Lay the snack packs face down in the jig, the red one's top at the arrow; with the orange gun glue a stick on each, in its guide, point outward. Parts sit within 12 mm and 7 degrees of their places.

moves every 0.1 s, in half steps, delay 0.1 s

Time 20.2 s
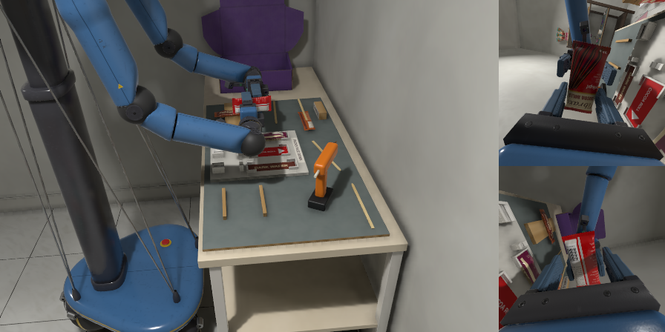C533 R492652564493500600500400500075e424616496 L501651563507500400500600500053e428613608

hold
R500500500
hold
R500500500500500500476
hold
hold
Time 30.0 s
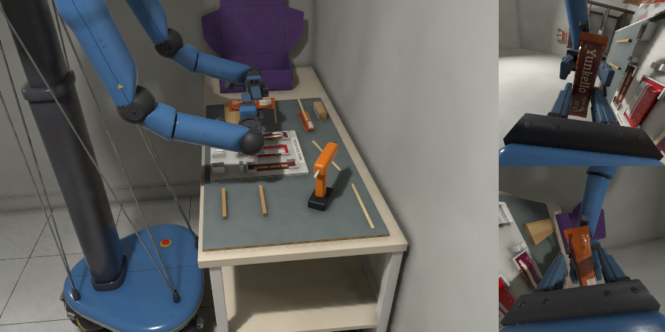C533 R492652565493500600500400500058e424616496 L501651562507500400500600500037e428613608

hold
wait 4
L500498500500500500524
hold
hold
hold
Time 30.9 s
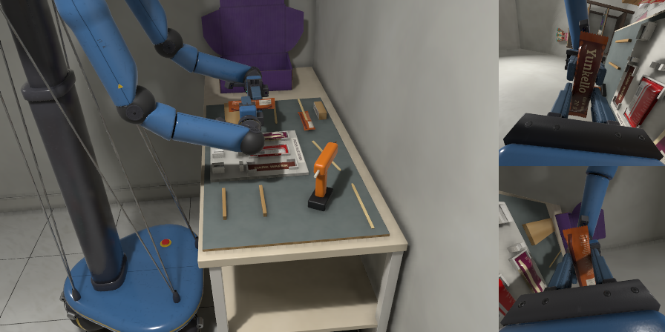C533 R492652565493500600500400500037e424616496 L501651562507500400500600500049e428613608

hold
hold
R500500498 L500500504
R502500494 L498500512
R506504486496500498500 L499502528502498502500
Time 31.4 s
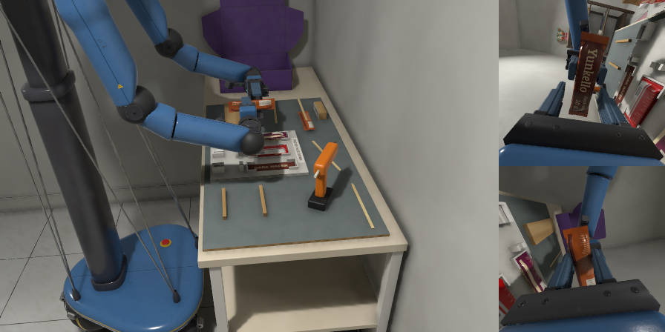C533 R492652564493500600500400500037e425616496 L501651564507500400500600500061e428612608

R513510478488500498500 L500504548506496506500
R515516474476500499500 L504510558514492514500
R515518472462500497500 L508518556523484525500
R515522466454500497500 L512522552531480533500
R517524463448500496500 L512524548533478535500
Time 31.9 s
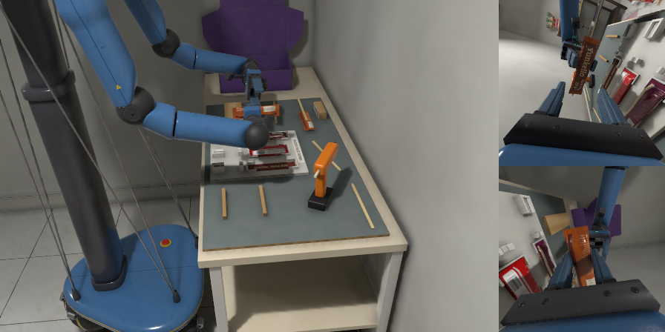C533 R496656557493527596498404527037e423617495 L503655578516519403481597516061e423614611

R517524461444500496500 L515526546533478535500
R519526461444500496500 L517530547533478535500
R519528461444500496500 L519532547533478535500
R519528459444500494500 L519534547533478535500
R517530459444500496500 L521532547533478535500
